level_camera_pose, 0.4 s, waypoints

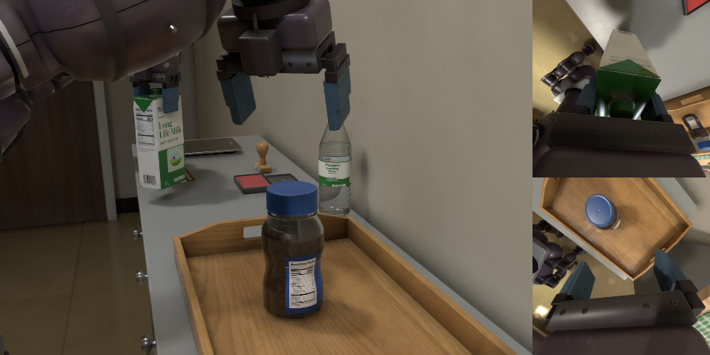R 21 88 562, 15 94 30, 90 -1 -43, 94. L -233 173 1175, 0 100 0, 88 0 -48, 60. Camera 380, -1 27 96, 100 2 0
R505522390515594530590499457094 L442543544500600500588500452060

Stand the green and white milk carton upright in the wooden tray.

L447534532499600500586500449050
